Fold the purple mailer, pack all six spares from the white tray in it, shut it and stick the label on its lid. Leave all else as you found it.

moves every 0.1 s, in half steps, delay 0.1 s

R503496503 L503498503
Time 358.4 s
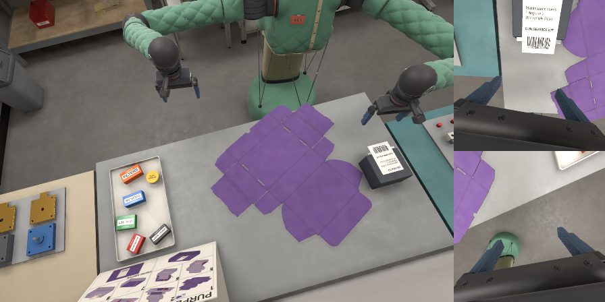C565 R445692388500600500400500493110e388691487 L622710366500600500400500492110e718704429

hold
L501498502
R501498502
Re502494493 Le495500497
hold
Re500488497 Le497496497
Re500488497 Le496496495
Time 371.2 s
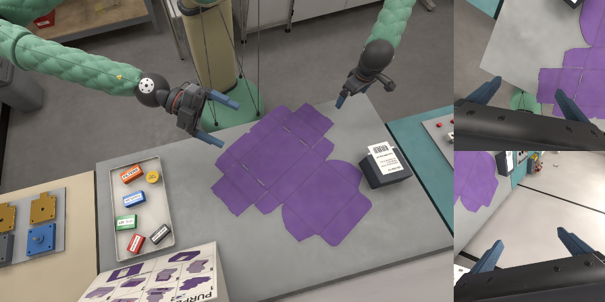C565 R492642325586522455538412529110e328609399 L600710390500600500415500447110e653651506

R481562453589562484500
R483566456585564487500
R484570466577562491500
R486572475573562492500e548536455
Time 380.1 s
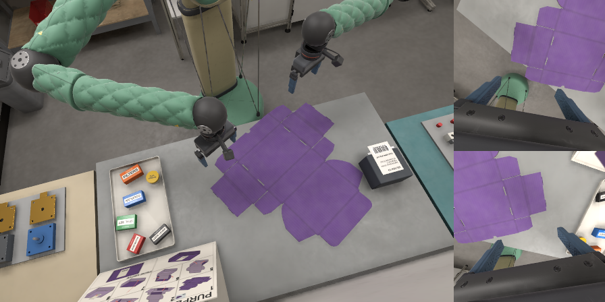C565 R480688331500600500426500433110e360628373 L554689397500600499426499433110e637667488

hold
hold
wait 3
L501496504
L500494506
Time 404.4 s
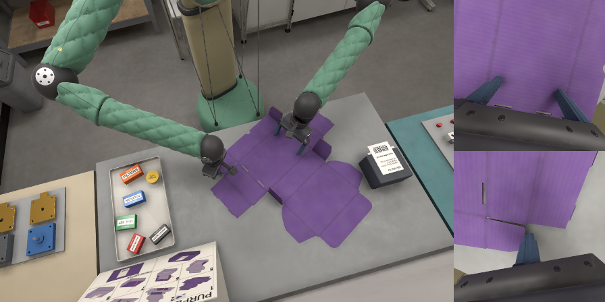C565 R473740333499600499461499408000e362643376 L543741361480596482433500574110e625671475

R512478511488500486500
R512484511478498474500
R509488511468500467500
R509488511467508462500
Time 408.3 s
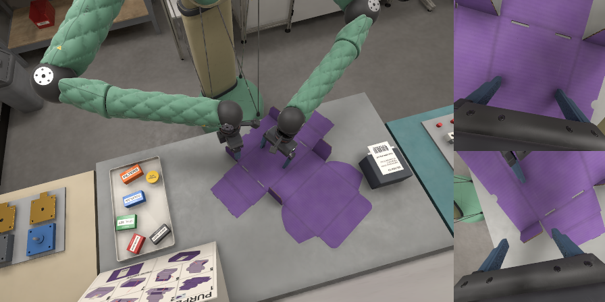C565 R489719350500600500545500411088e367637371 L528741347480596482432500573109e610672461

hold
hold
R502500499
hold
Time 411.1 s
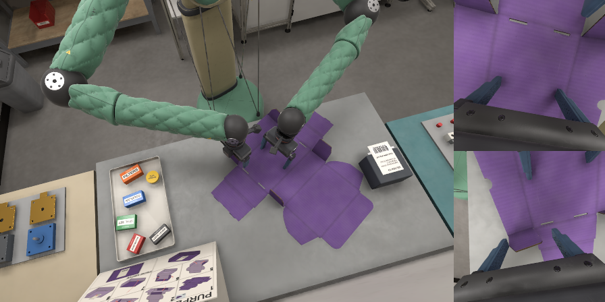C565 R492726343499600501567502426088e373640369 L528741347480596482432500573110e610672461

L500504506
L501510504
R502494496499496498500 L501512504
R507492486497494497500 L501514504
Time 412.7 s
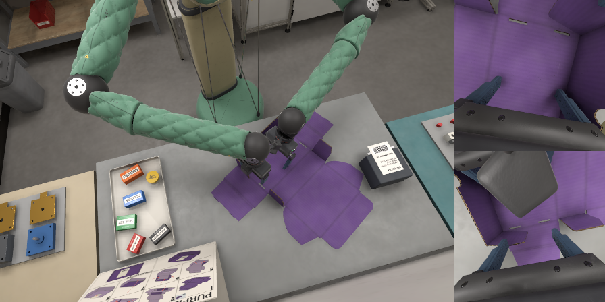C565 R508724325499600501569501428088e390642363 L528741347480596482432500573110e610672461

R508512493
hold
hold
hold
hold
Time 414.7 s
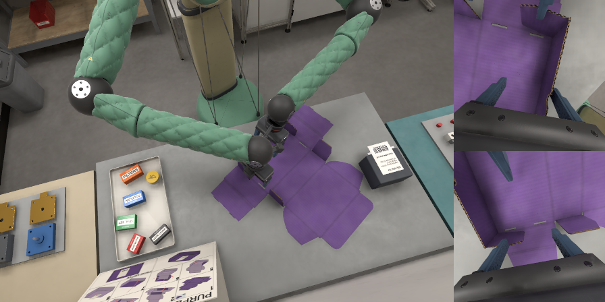C565 R509725323499600501569501428088e392643362 L521734354481597482431500573090e612670461

L506546498
L503520500
R500502503
R503482500
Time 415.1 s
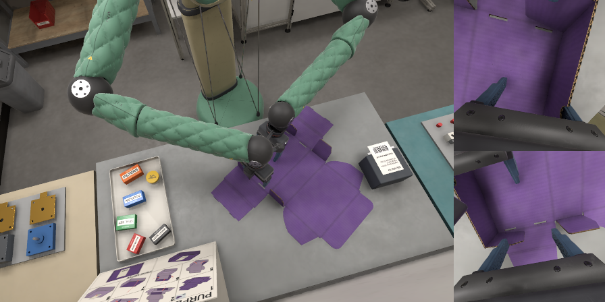C565 R509725323499600500569501428088e392643362 L521741353482596481431501573089e610674462

R509460492
R536458466
R565472441e579498479
R575488434e598504478
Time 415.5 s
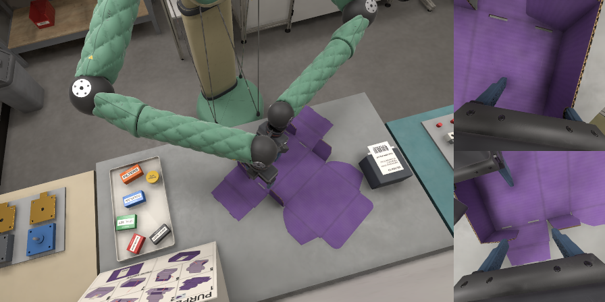C565 R514719318500600500569500428088e395641361 L521741353482596480431502572090e610674462

R568492438e592504484
R548498455
R533496468
R515496484
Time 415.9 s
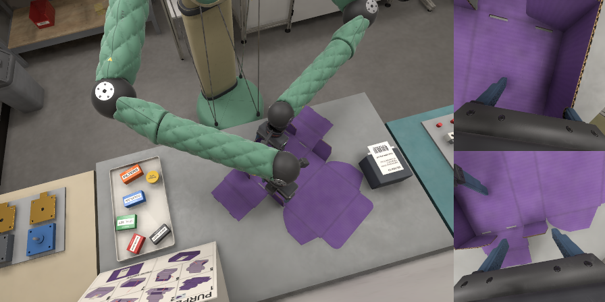C565 R526719306500600500569500428088e410641358 L521741353482596480431502572089e609673462

hold
hold
hold
hold
hold
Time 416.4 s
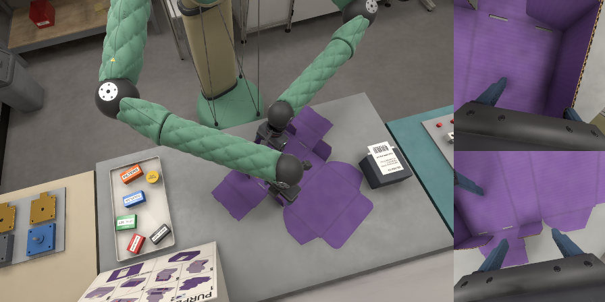C565 R527719305500600500569500428088e413642357 L521741353482596480431502572090e609673462

hold
R501516502
R502538499
R502556499
R501560502
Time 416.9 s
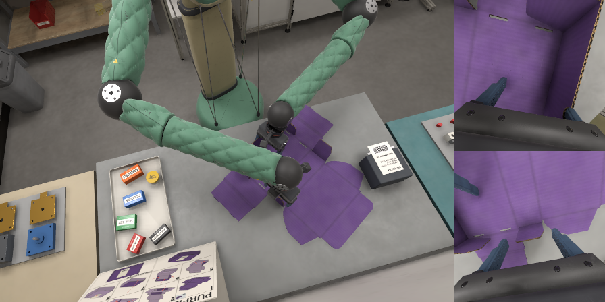C565 R527724304500600500569500428088e414644358 L521741353482596480431502572090e609673462

R501566504
R500560503
R497528505e520514501
R494496511
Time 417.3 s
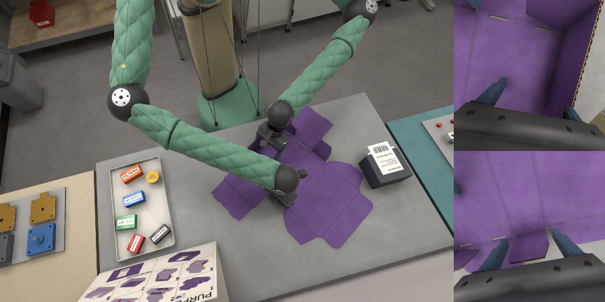C565 R527737304500600500569500428088e417650359 L521741353482596480431502572090e610673462

R492474512
R489474512
R491472511501500502500
R489472512503500503500
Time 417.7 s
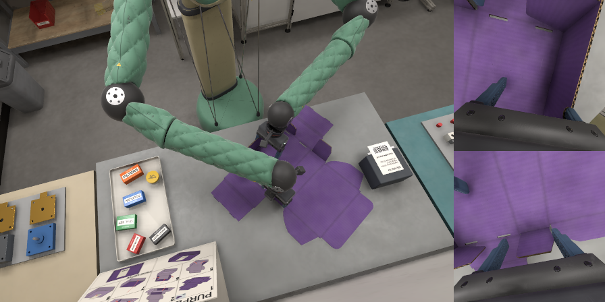C565 R525733306500600499569499428089e414648359 L521741353482596480431502572090e610674462

R486468517
R480464523504500505500
R475464527505500506500
R472468532505500506500
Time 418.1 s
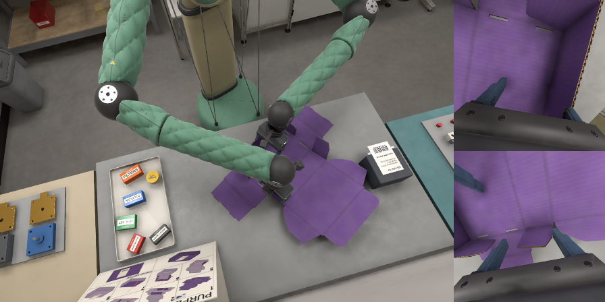C565 R523727309499600501569502428090e410645359 L521741353482596480431502572090e610674462

R466476537507500505500
R460484540508500506500
R459490541507500508500
R460498543507500508500e481496503
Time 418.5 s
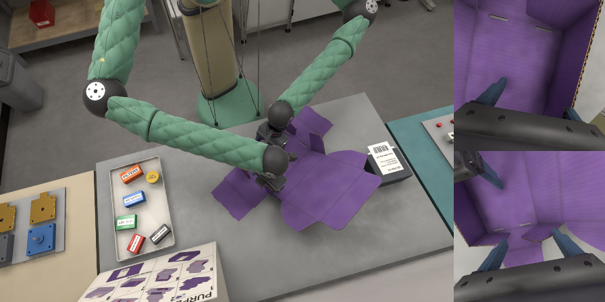C565 R516721316496600504569505428090e403643359 L521741353482596480431502572090e610674462

R463504540508500506500
R465510539508500506500
R466516537507502508500
R468518533507500508500
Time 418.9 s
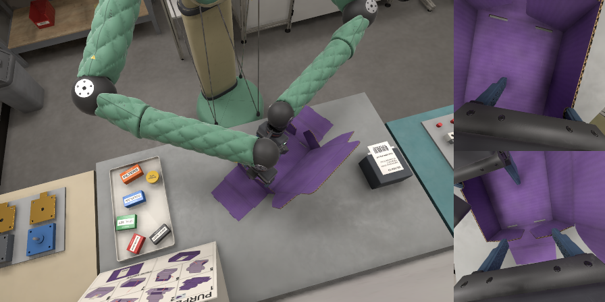C565 R509721323494600506569509428088e396641361 L521741353482596480431502572090e609674462

R475520527
R485518519504500502488
R495516510493502492500
R502514499484500485478
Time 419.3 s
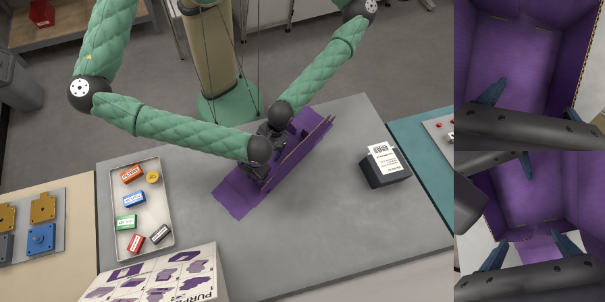C565 R505724327493600507569510428078e392642362 L521741353482596480431502572090e609674462

R506512495487500488500
R507514496496500495491
R509518498500500500500
R507516496
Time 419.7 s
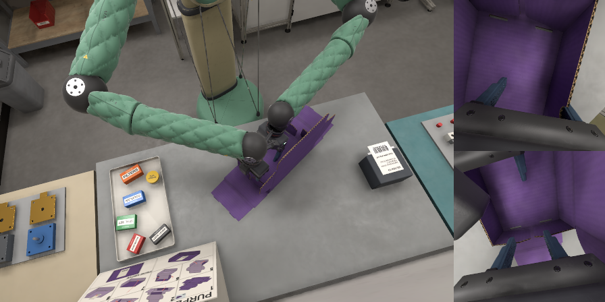C565 R506725326500600500569500427056e388643364 L521741353482596480431502572090e609674462

hold
hold
R504516499
hold
hold
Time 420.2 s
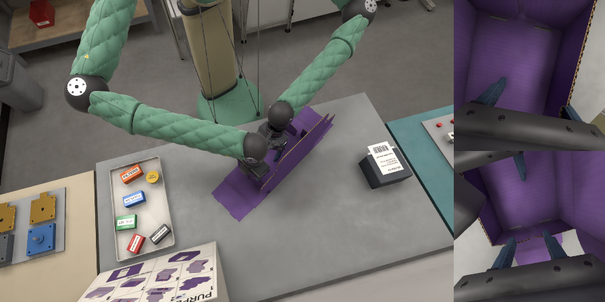C565 R506725325500600500569500428055e389643363 L522741352482596480431502573090e609674462

L501504504
L501490504
L501464504
L501432504
L504398507e519458486
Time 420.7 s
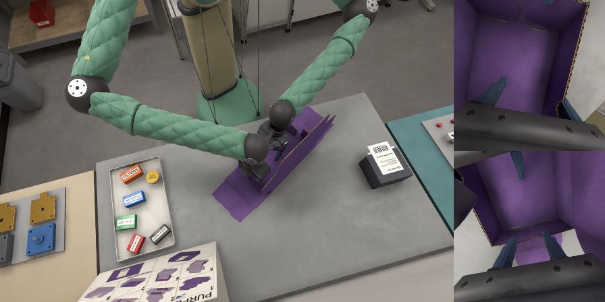C565 R507725325500600500569500428053e389643363 L522737352481597482431500573090e610673462

L513386512501494502460e526452490
L538408525508460501460e531470508
L565448541516424500460e531496526
L583478553518402500460e531516542
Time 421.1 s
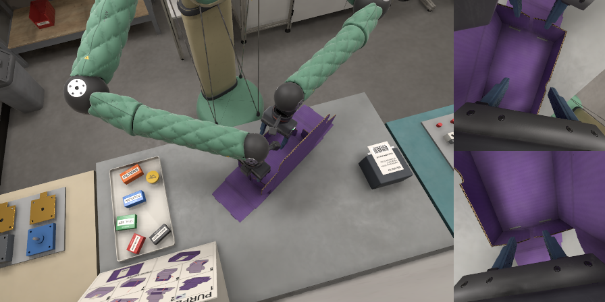C565 R507725325500600499569499427053e389643363 L527718356484597482419498558069e616665462

L591492559518398500460e529522549
L598498564521394500460e530526553
L595500563521396500475e526526551
L590502564521398500500e521528551
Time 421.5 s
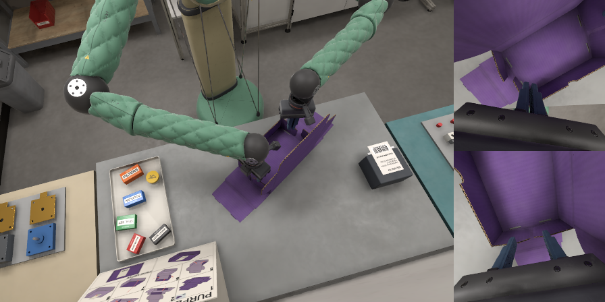C565 R507725325500600499569499427054e389643363 L546716368495599488401494488000e625669473

L592506566520404499500e522528555
L590522573514446498500e534518566
L588538577507492499500e547506578
L591552583504526499500e553496589
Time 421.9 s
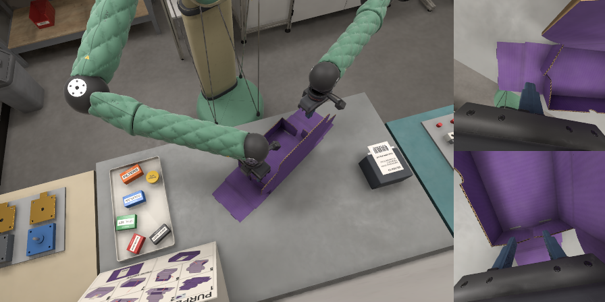C565 R507725325500600499569499427054e389643363 L565719381499600499420499440000e631674486

L584558581502540499500e549492587
L571564573500540500500
L556562558500534500500
L533558535500522500500
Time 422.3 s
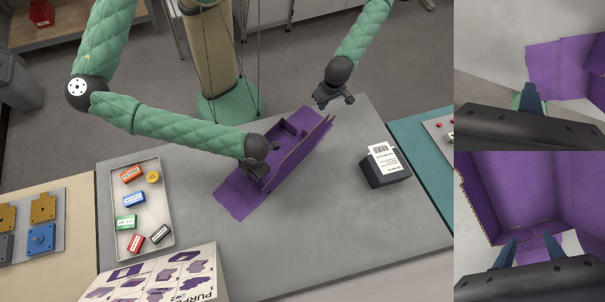C565 R507725325500600499569499427054e389643364 L581732397500600500407499462000e642672505

L512546514
L500528503
L498508501
hold
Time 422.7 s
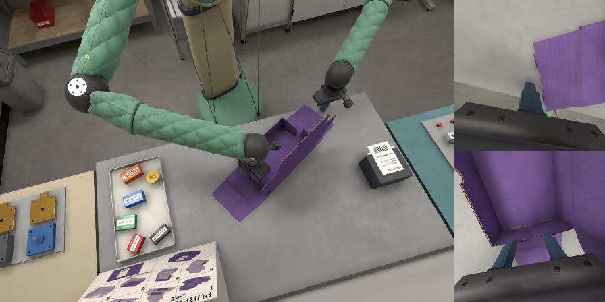C565 R507725325500600499569499427054e389643364 L584740399500600500405500468000e643674511

hold
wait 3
L499506498500498500500
L496514493
L488512486
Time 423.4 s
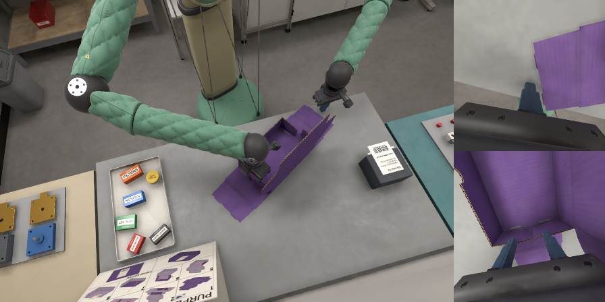C565 R507725325500600499569499427054e389643364 L584741399500600500405500468000e643674511

L484502485
L487498488
L493494495500500500500
L495488497
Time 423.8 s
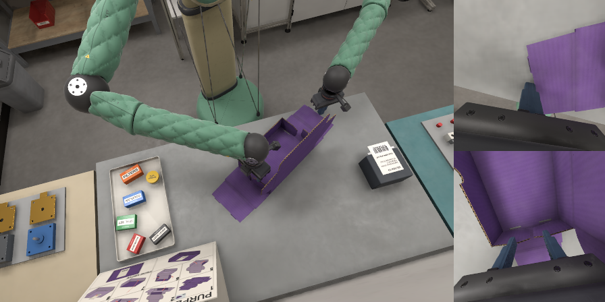C565 R507725325500600499569499427054e389643363 L582742397500600500406500467000e641676508

L493480495
L492474494
L492472494496500498500
L492474494485500489500e505490493
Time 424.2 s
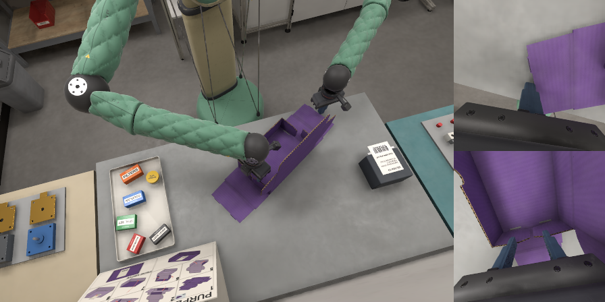C565 R507725325500600499569499427053e389643363 L582739397501600501406501467000e641675507

L492480494473500478500e506492500
L490486495465498469500
L490490495462492469500
L487492498464470483500
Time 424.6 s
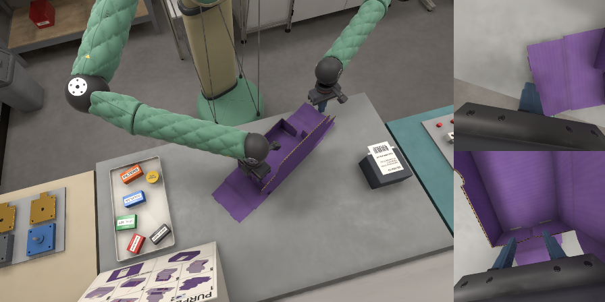C565 R507725325500600499569499428054e389643363 L581735396515598486407510465000e643673508

L485492498466446500500
L485490498468434518500e471552525
L485488495470440529500e476546534
L485484492472464535500e490532540
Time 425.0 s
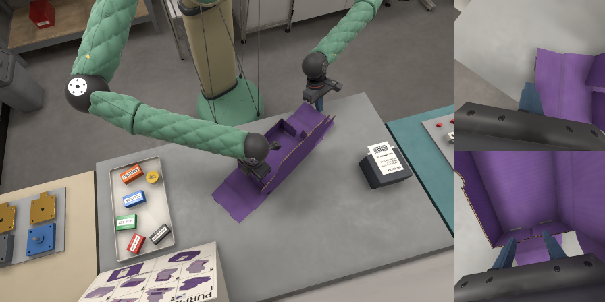C565 R507725325500600499569500428054e389643363 L579734395526592472424502435000e639681512

L481478487478490535500
L479476481484508524500
L475478474489512515500
L468490469494512505500
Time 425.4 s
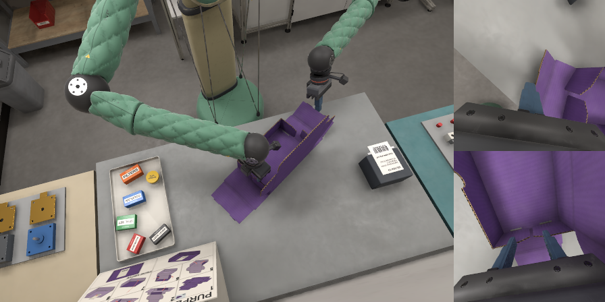C565 R507725325500600499569499427054e389643363 L576730393511592461435477427000e639685520

L467500468498510501500
L476502478
hold
hold
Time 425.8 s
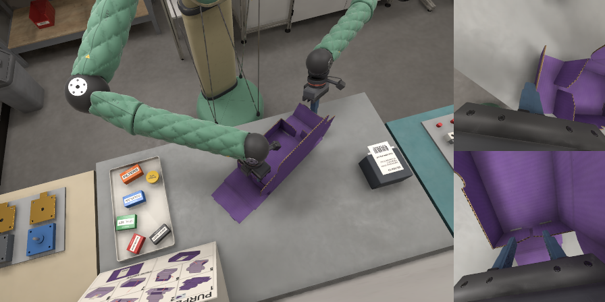C565 R507725325500600499569499427053e389643363 L571730387506591459431474432000e636686515

hold
hold
hold
hold
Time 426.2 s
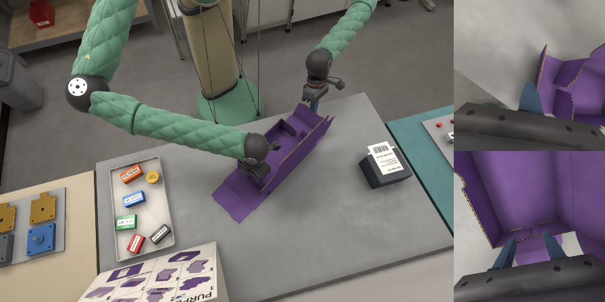C565 R507725325500600499569499427053e389643363 L571730387506591459431474432000e636686515

L501514492499502498500
L501528480
L497538479e484508479
L493544485502500499514
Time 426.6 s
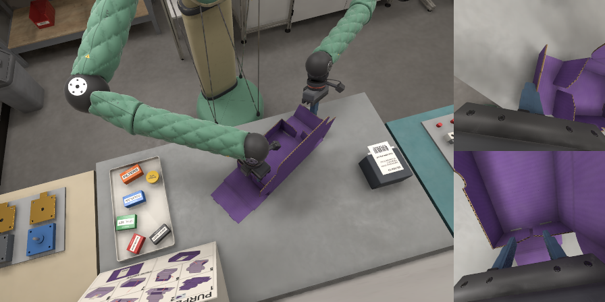C565 R507725325500600499569499427054e389643363 L571731385506590458431473433000e636687514

L495532491502500499513
L496518493503500500522
L494502490
L492486488502500499520
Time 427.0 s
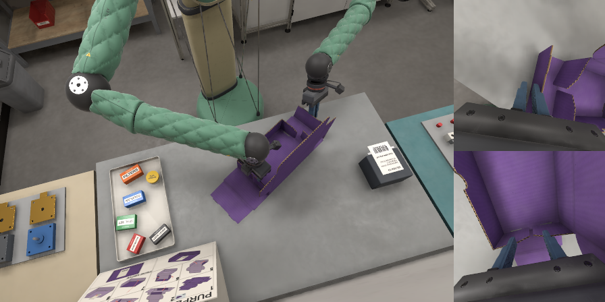C565 R507725325500600499569500428053e390643363 L570732385505591459431474433014e635686513

L491466489499500498500
L486460491496500501511
L482464489494500505500
L480468486492500507511
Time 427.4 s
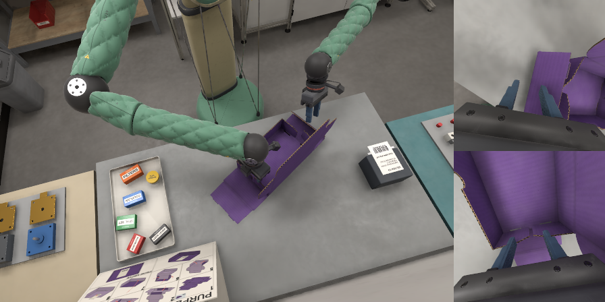C565 R507725324501600499569499427055e389643364 L568727382505590458431473433042e634686510

L480476483489500509500
L476482478486500512504e492508494
L473490475485500516500
L472494471483500517500
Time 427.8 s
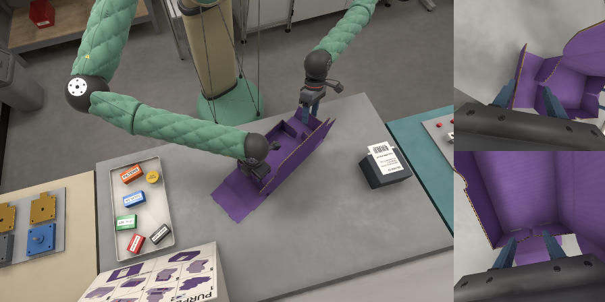C565 R507725325500600499569499427053e389643363 L563723378499587451433463435056e633687509

L471498472483500517500
L472500474482500516493
L476502478475498519500
L479500481470496523489
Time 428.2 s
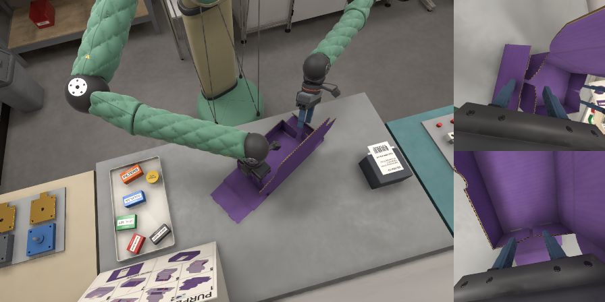C565 R507725325500600499569499427053e389643363 L558723371489580441439448441056e630692510

L479500481476496518500e477530520
L476494478
L476496478503500495500
L477498480514500485500
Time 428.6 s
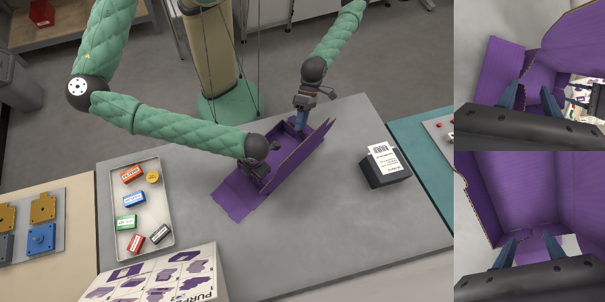C565 R507725325500600499569499427054e389643363 L553723367483570431446435447046e625698514

L481500485520498477500
L489502491523498472504
L495506497524496466500e486472422
L497508500524496466500
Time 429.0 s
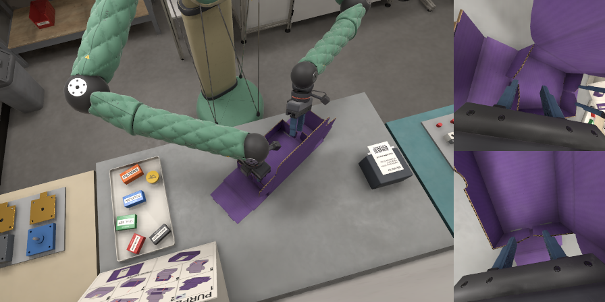C565 R507725325500600499569499427053e389643363 L550724364497581442436453438049e622695501

L497510500519496467500
L501512502516498470495
L500514503513498473500
L501514504512498474489
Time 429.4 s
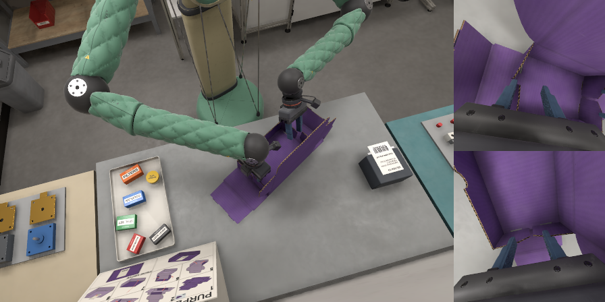C565 R507725325500600499569499427053e389643363 L549726364517587453430477432047e618691489

L502516506512498474500e480484456
L505516506512498474491
L510520505509498479500
L512524505502500485488
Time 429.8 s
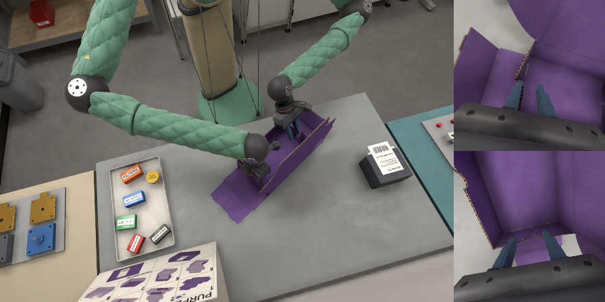C565 R507725325500600499569499427053e389643363 L550730364534585461428496430029e615688481

L520522504496500490500
L518520503495500494500
L514524504496500495500
L505526503
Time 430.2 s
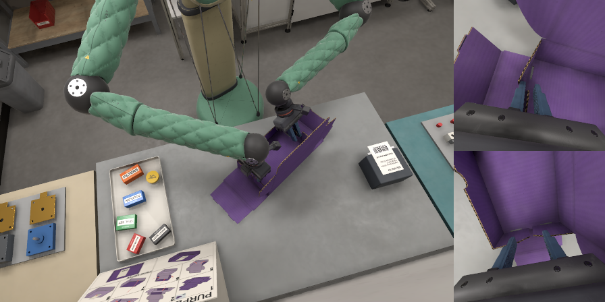C565 R507725325500600499569499427053e389643363 L553736364540582459428500430017e615688481

L501522504e496504498
L501516504
hold
L503510503500500500489
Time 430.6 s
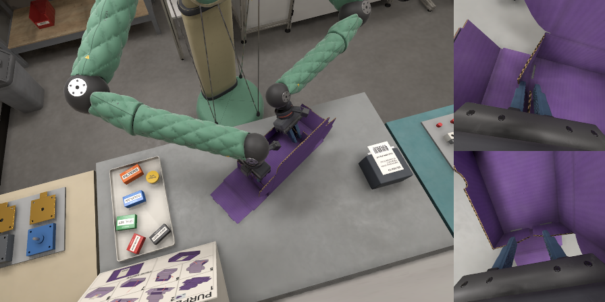C565 R507725325500600499569499427053e389643363 L554739365540582459428500430017e615689482

hold
hold
hold
hold
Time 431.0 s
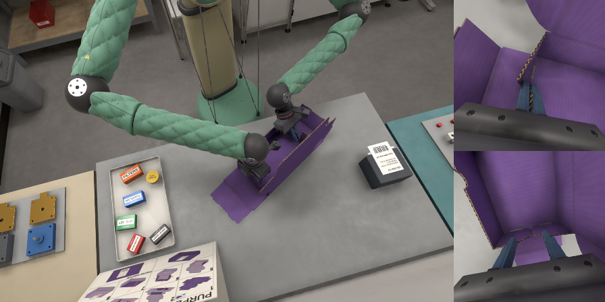C565 R507725325500600499569499427053e389643363 L553739365539583460428500430003e614689482

hold
L503508503499500496500
L504508505505500488500
L507508508513500481500
L507508508517500477500
L507508508517500474500
